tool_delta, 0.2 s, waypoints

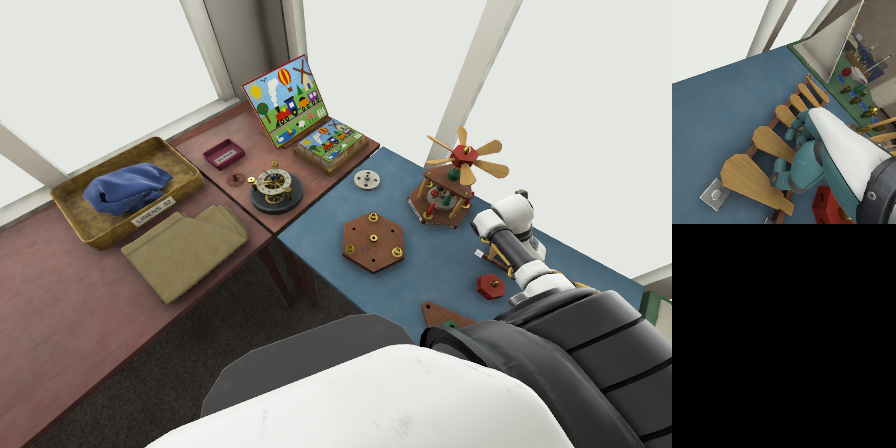R 542 719 342, 1 100 0, 86 -1 -51, 19, tips 17 23 107, 17 69 108, 7 45 63, -10 42 56, -22 42 51. Base. Camera 732, 0 83 55, 100 0 0

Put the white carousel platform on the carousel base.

R500500500500500500505t499496500i500506500m500499506r500498506l500498505 B500500500
